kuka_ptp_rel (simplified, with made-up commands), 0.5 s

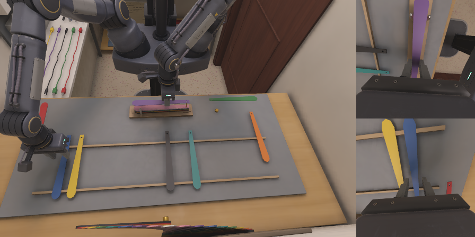R joints 13 51 -9 66 -14 58 -10, 578 -377 874, 0 1 -100, -1 -100 -1, 35. L joints -23 42 12 108 -35 48 -29, 384 5 913, 0 0 -100, -100 0 0, 19. Torso joints 530. Base. Camera 857 -36 1552, -52 10 -85, 8 99 7

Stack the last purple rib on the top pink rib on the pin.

R: PTP_REL {A1 -0.04, A2 -0.07, A3 -0.03, A4 0.09, A5 0.02, A6 -0.01, A7 0.01}
L: PTP_REL {A1 0.15, A2 0.04, A3 -0.15, A4 0.24, A5 -0.16, A6 -0.33, A7 -0.04}
L: GRIP(13.3)
